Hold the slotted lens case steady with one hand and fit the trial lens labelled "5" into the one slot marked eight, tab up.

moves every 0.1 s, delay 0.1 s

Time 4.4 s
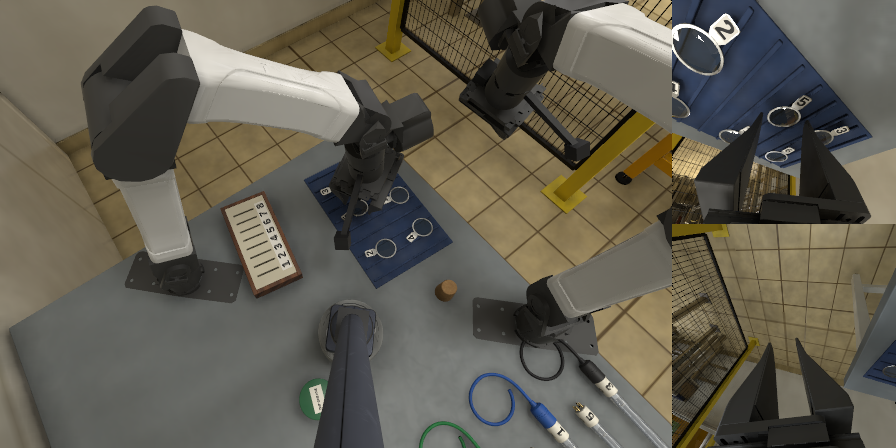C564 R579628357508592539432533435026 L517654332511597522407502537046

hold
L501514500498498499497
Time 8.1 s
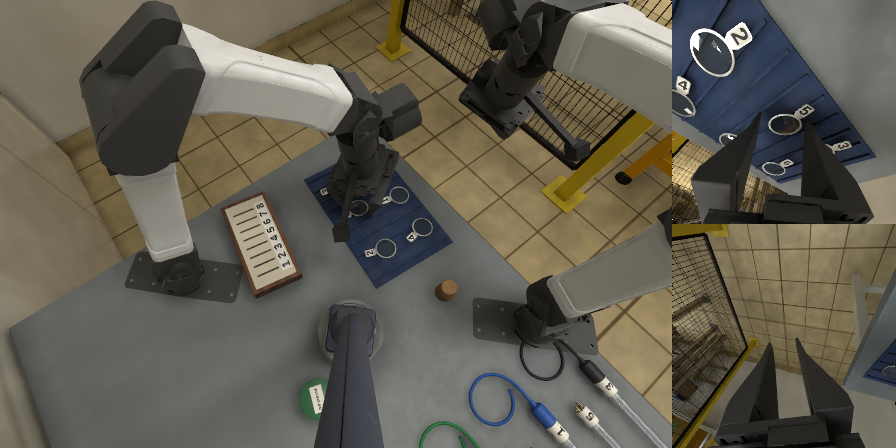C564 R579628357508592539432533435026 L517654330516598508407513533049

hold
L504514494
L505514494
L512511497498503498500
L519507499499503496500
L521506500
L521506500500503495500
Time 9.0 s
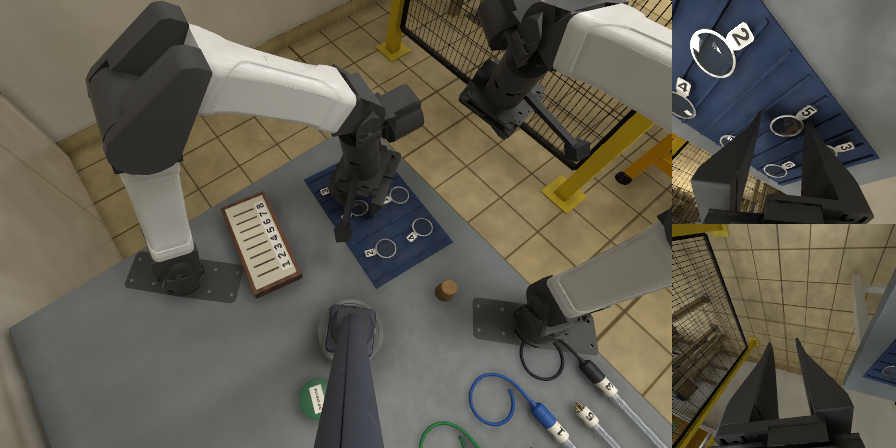C564 R579628357508592539432533435026 L518654330516599507407513534049

L518504500500502495494
hold
L519504500
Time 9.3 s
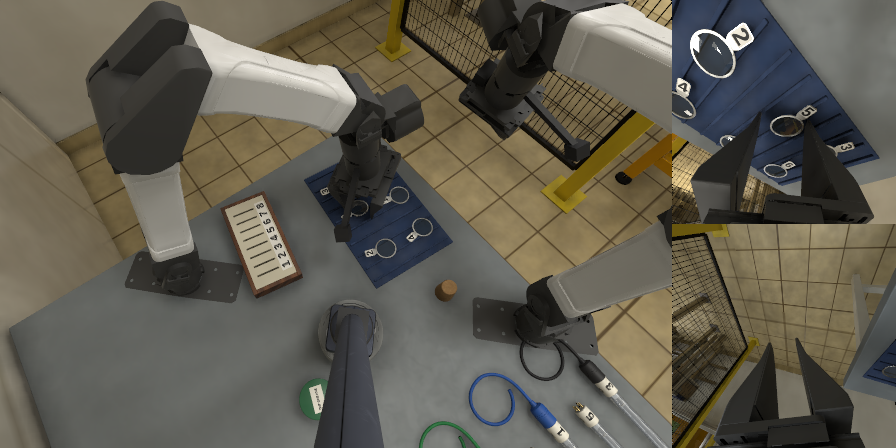C564 R579628357508592539432533435026 L518654330515599507407512534044

L517504500500502495500
L517504500500502495495
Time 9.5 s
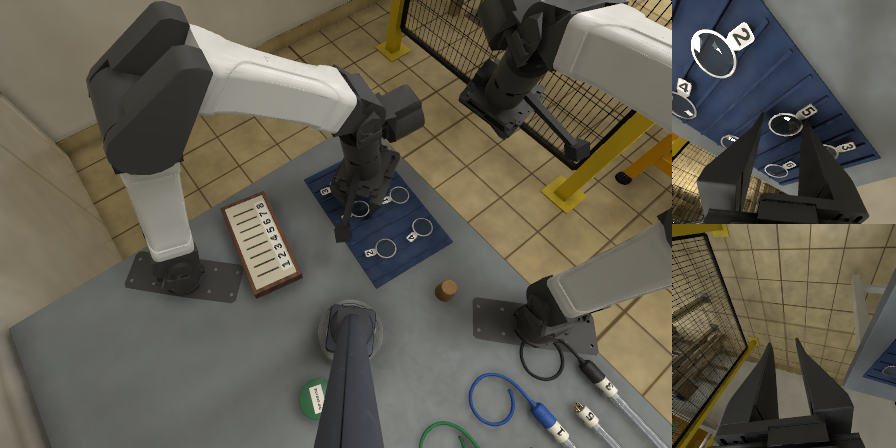C564 R579628357508592539432533435026 L518654330516598507407513534044

hold
L516502499500502495505
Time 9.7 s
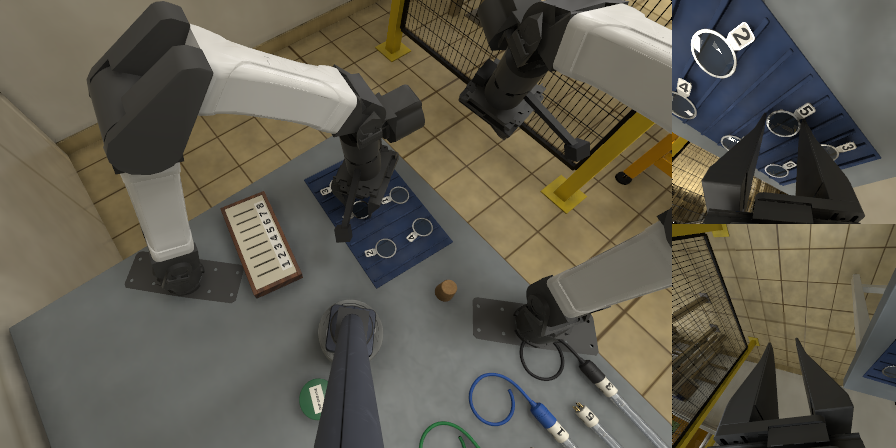C564 R579628357508592539432533435026 L518654330516598507407513534039

L510491497
L504482496501502497500
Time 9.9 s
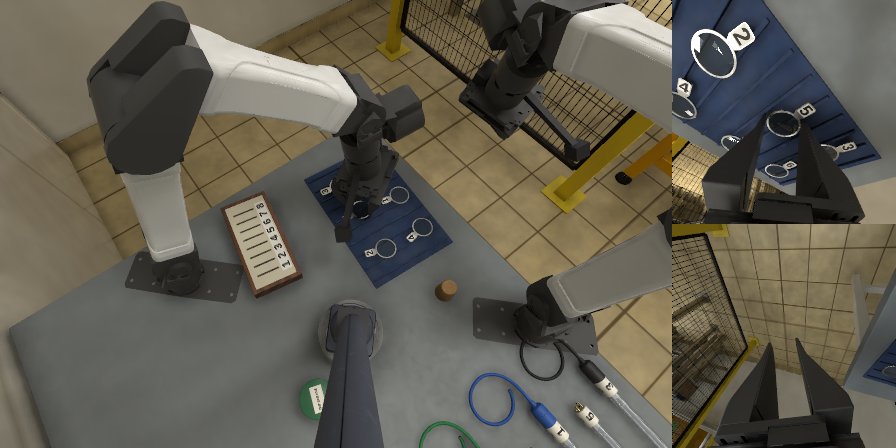C564 R579628357508592539432533435026 L519654330517598507407514535044

L505479503507503497500
L509478510515505497500
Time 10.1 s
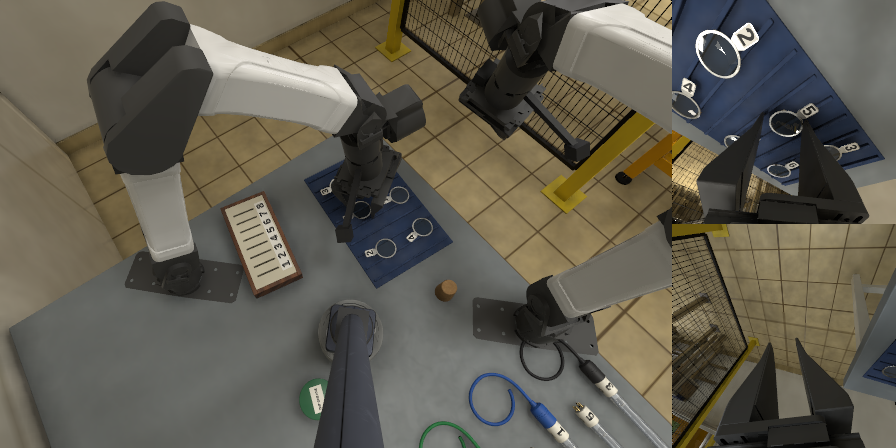C564 R579628357508592539432533435026 L519654330517598507407514535044

L510478514520506498500
L511480515521506499500
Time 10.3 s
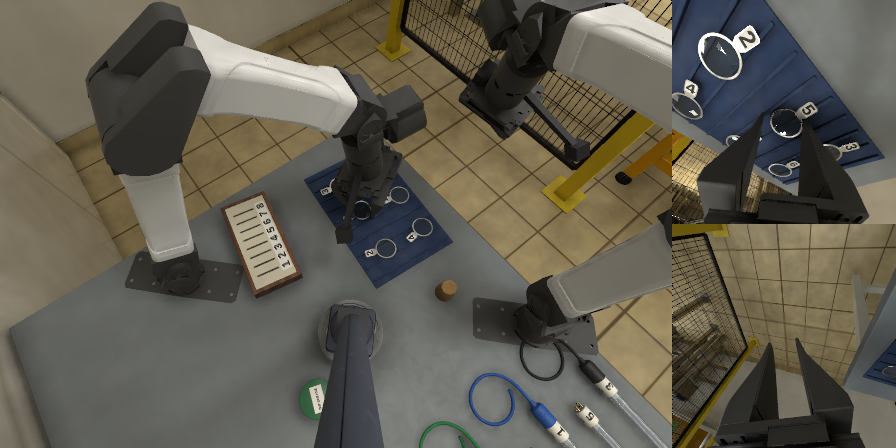C564 R579628357508592539432533435026 L519653330517598509408513536044

L510482515518505498500
hold
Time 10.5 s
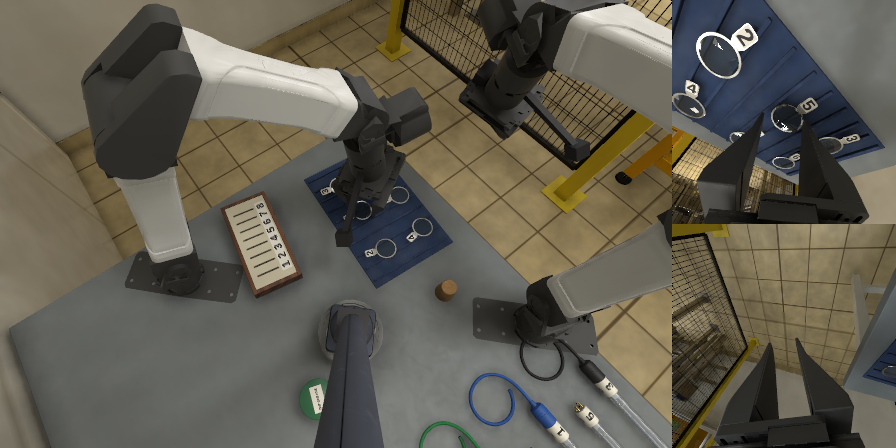C564 R579628357508592539432533435026 L520652331516597517409508540044

hold
hold
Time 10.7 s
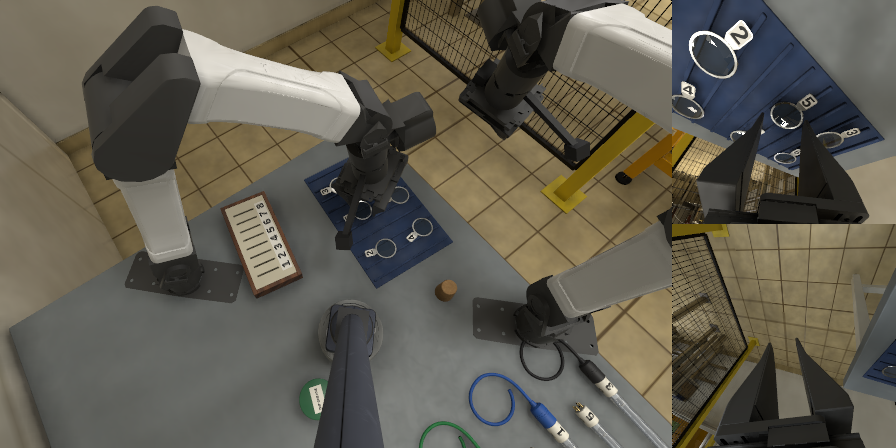C564 R579628357508592539432533435026 L519652332515597521409505541044

L503494507501493502503
L498502505496485508500
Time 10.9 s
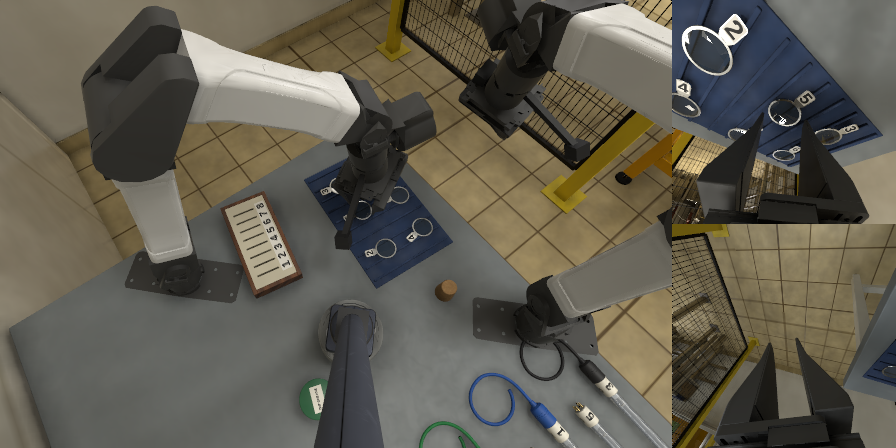C564 R579628357508592539432533435026 L519652332514596523409504541046

L496504505494478511500
L493509503493476515500
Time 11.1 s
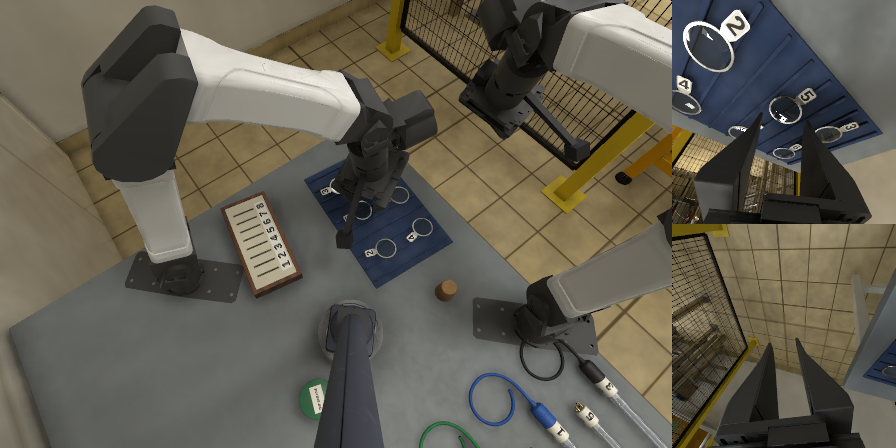C564 R579628357508592539432533435026 L520650333513596523407504538047

L488511502493478515500
L488508501495482513500
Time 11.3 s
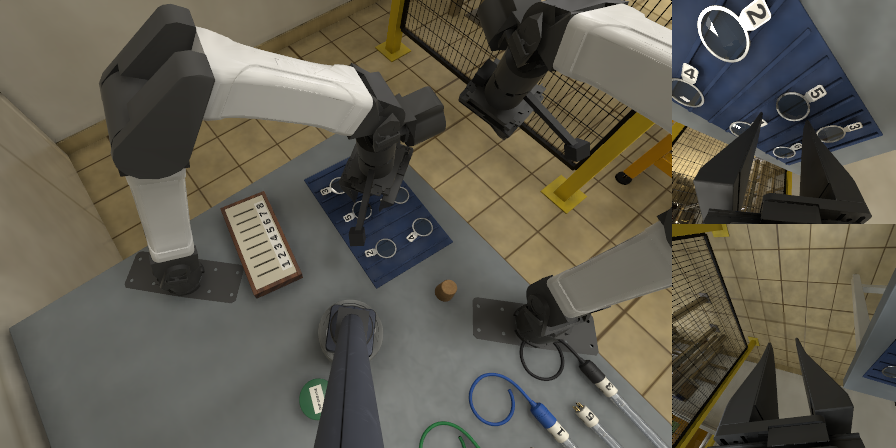C564 R579628357508592539432533435026 L521652333506598520404500528047

L491503502497487509500
L493501502
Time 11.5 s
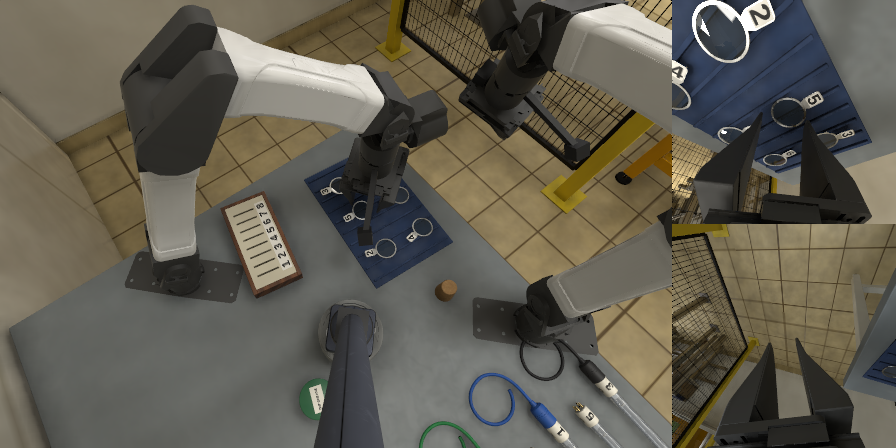C565 R579628357508592539432533435026 L519653333500598517402496521047

hold
hold
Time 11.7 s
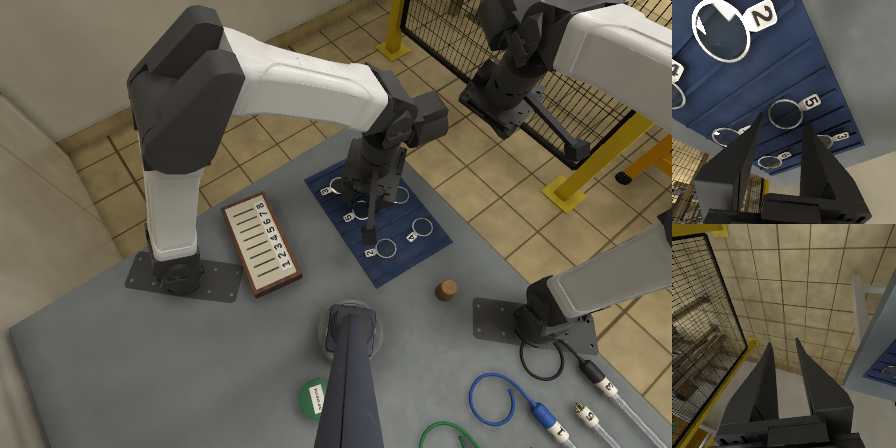C564 R579628357508592539432533435026 L519653333498599516402495518047

L496504503500496505500
L495506503499497505500
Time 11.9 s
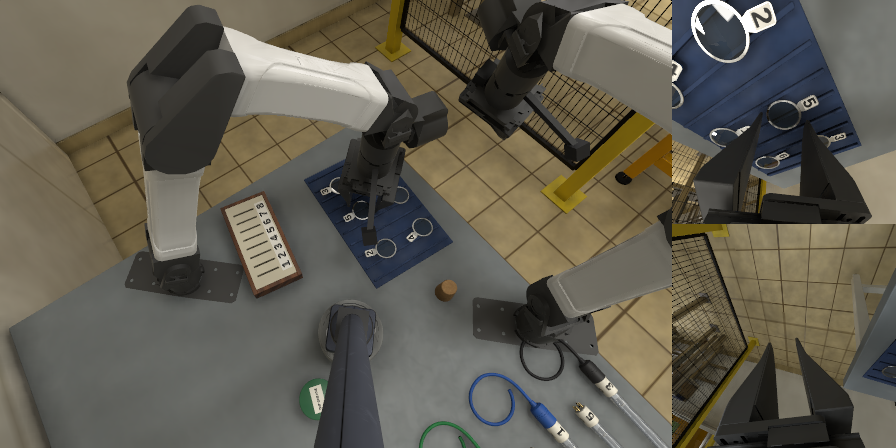C564 R579628357508592539432533435026 L518653333497599516402494518047

L495508503499497506500
L496508503
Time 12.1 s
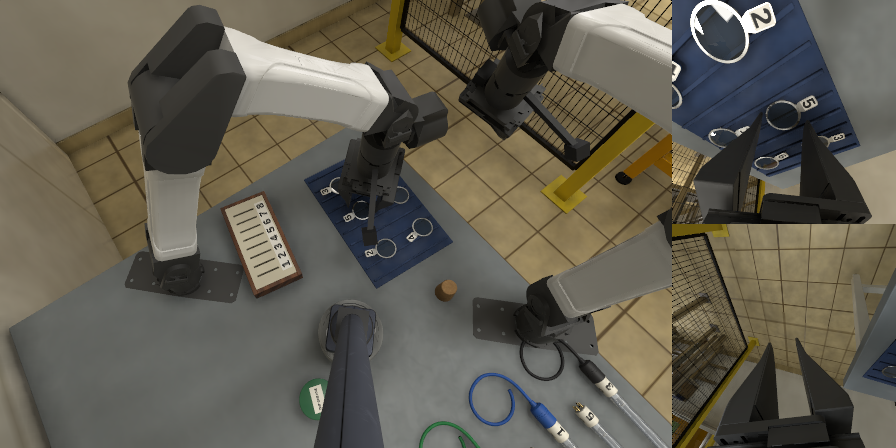C564 R579628357508592539432533435026 L518654333496599516402493517047

hold
hold
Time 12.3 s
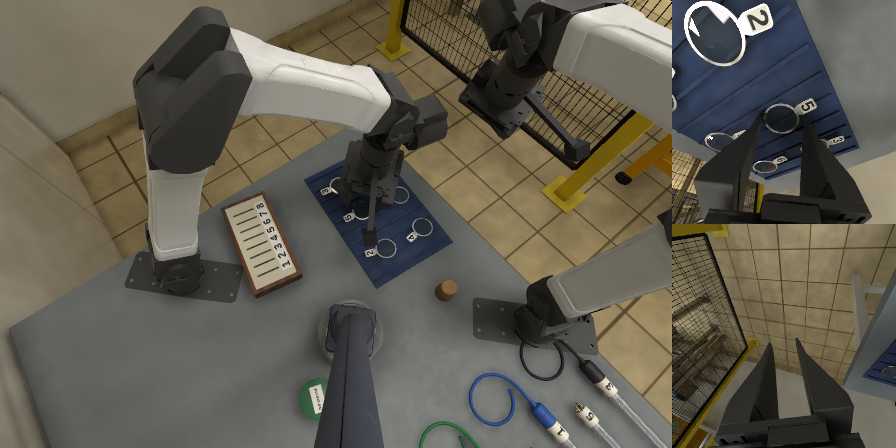C564 R579628357508592539432533435026 L518654332494599515402492517047

hold
L498504504500498503494
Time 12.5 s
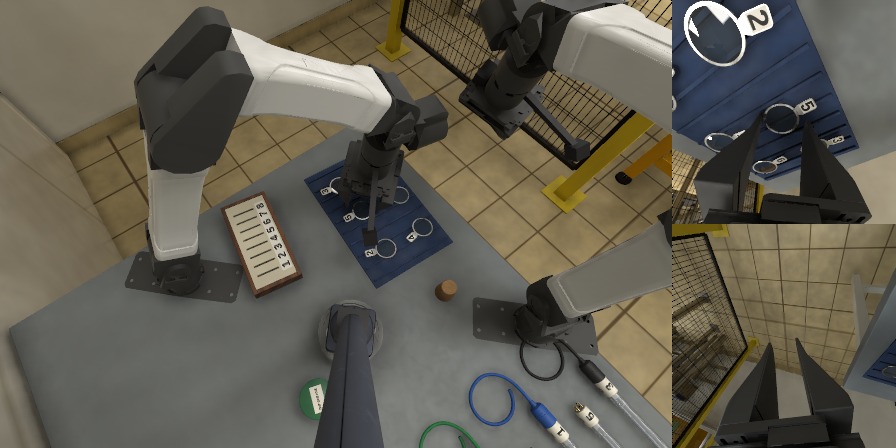C564 R579628357508592539432533435026 L518654332494599515402492517047

hold
hold
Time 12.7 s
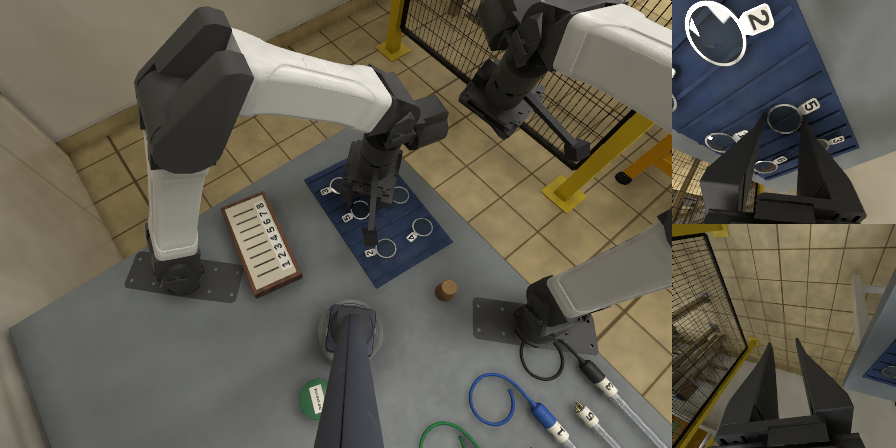C564 R579628357508592539432533435026 L518654332494599515402492517041

L497504504
hold
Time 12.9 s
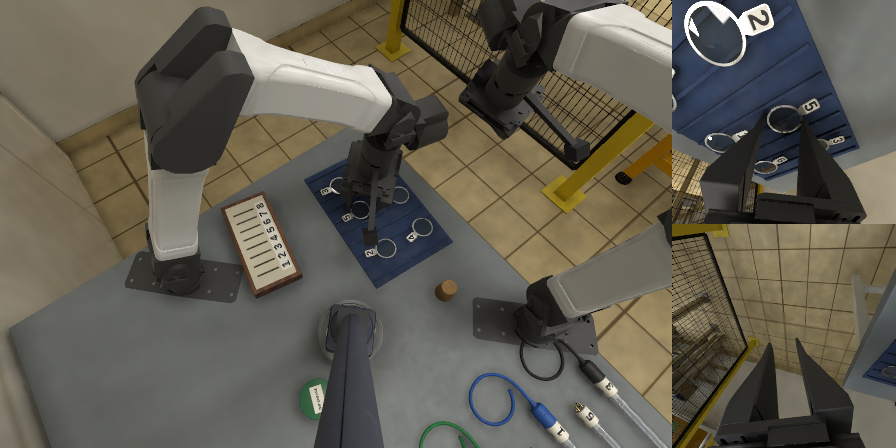C564 R579628357508592539432533434026 L518654332494599515402492517041

hold
hold
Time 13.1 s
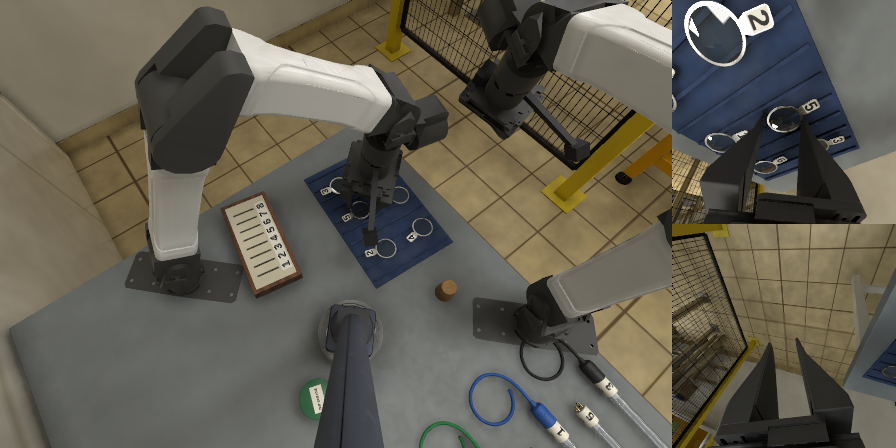C564 R579628357508592539432533434026 L518654332494599515402492517041

L497504504500498503494
hold
hold
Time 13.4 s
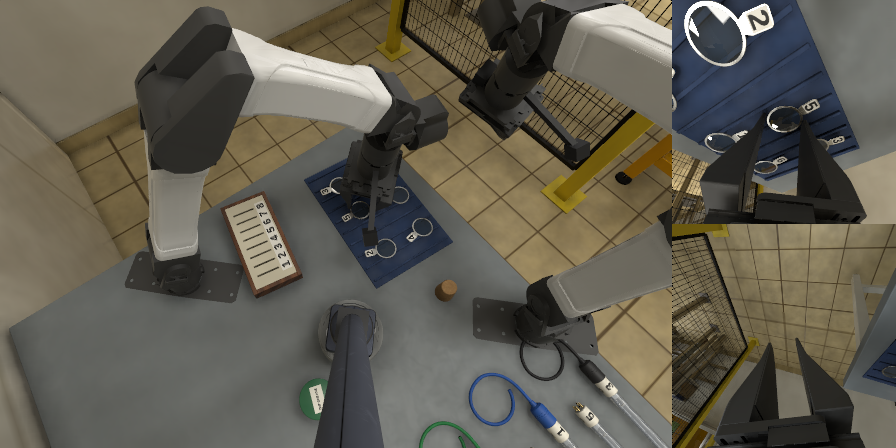C564 R579628357508592539432533434026 L518654332494599515402492517037

hold
hold
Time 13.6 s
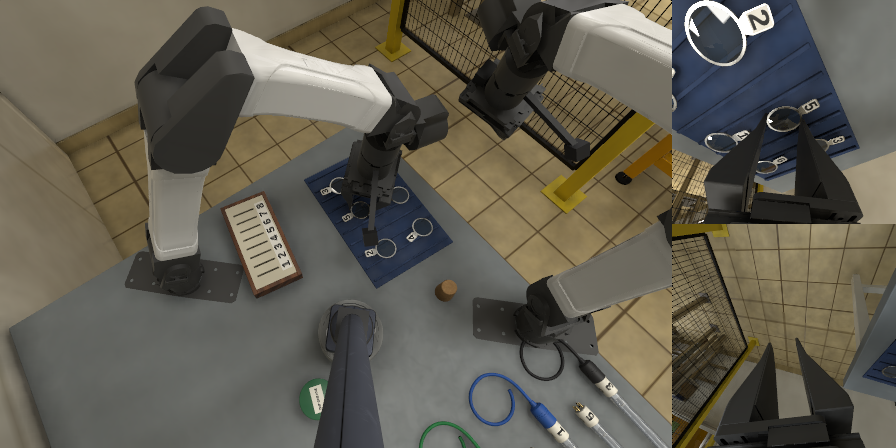C564 R579628357508592539432533434026 L518654333494599515402492517036

hold
L500489505502498500500
L502474506503498498500
L503466506503498497500
L503461506
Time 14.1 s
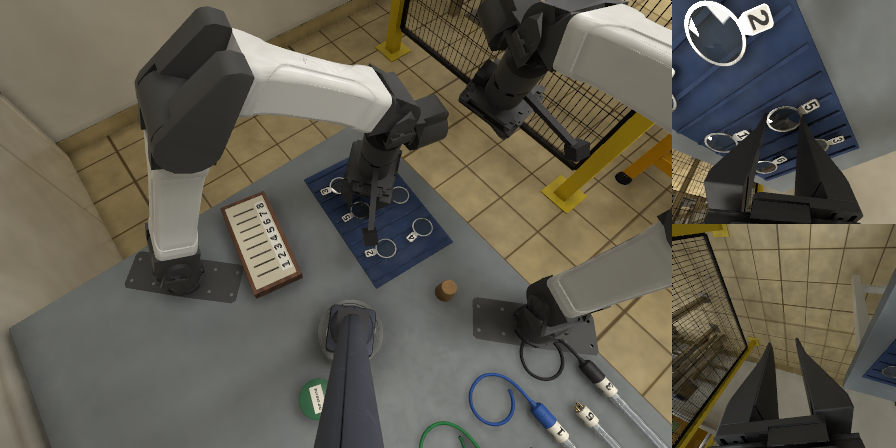C564 R579628357508592539432533434026 L518653333494599515402491517036

L502465505
L499472504
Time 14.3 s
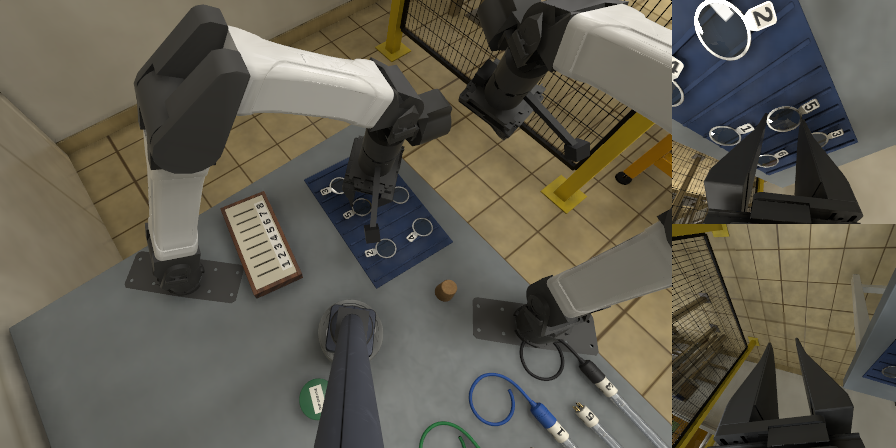C564 R579628357508592539432533434026 L519650333495599516402493517036

hold
hold
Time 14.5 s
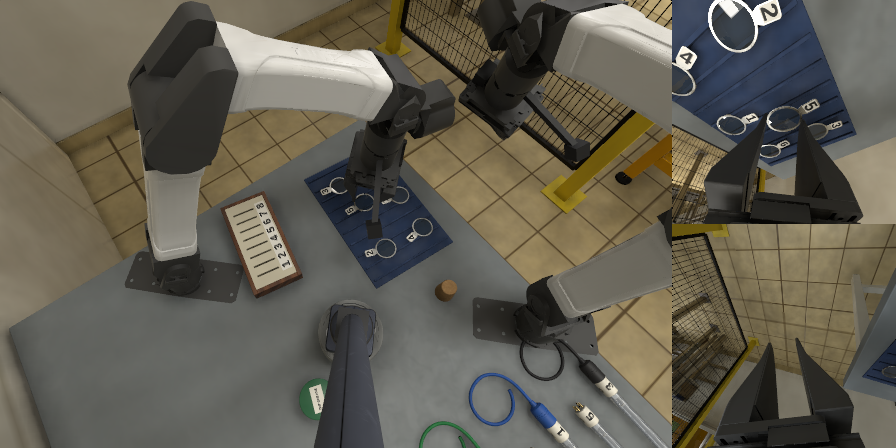C564 R579628357508592539432533434026 L519647333496599516402493517036

R496496503504494496500 L501482502498495496500
R489496504505489494500 L504479502494492493500
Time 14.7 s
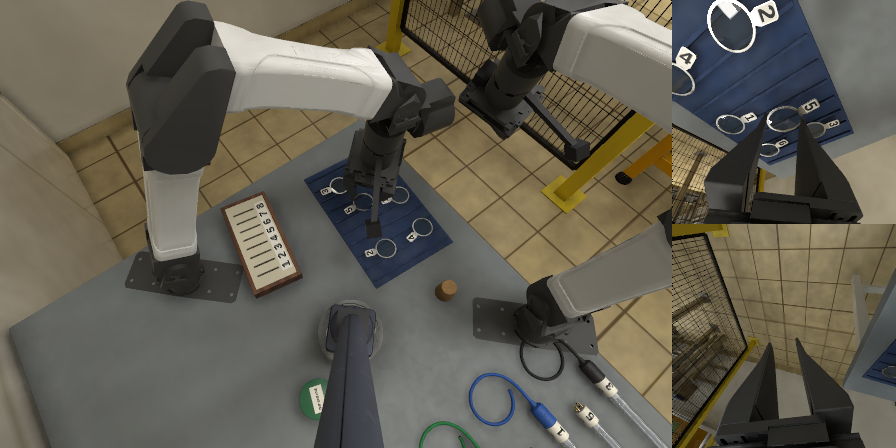C564 R579628357508592539432533434026 L518647333495599515402492517036

R482494506507483492500 L499479503490488491500
R476492506509478491500 L494480504486485489500
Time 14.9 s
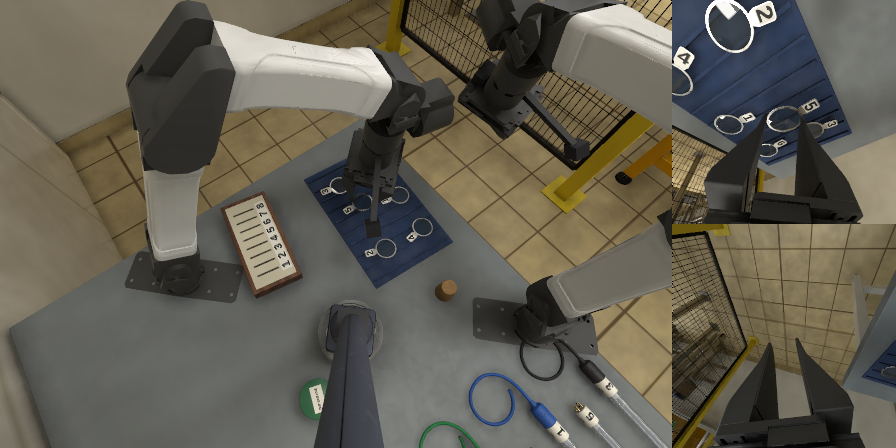C564 R577628357508591540436535432026 L518647333495599513401493515036

R473492504509475490500 L494480509485486486500
R471491500510474490500 L496482513484489484500
